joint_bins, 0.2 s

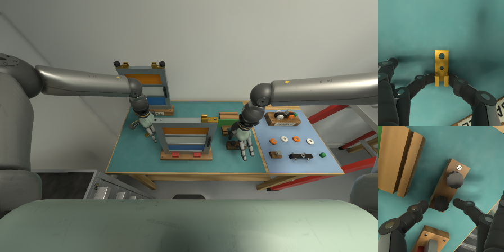R joints 104 46 -124 119 -65 -3 -50, 438 -236 60, 0 0 -100, -87 -49 0, 41, tips 0 -30 145, 23 101 131, 0 28 147, -23 99 132. L joints 99 33 -127 95 -57 5 12, 538 224 17, 0 0 -100, 75 66 0, 16, tips 0 19 144, 23 -77 145, 0 -15 145, -23 -87 141. Torso joints 715. Base. Head 0 55. Camera 127 0 648, 57 0 -82, 0 -100 0

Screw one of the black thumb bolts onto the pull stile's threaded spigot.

128 128 128 129 128 128 128 62 128 133 128 128 128 128 128 123 128 128 128 128 128 128 128 128 128 128 128 2 128 128 128 128 128 128 128 128 128 128 128 128 128 128 128 128 128 128
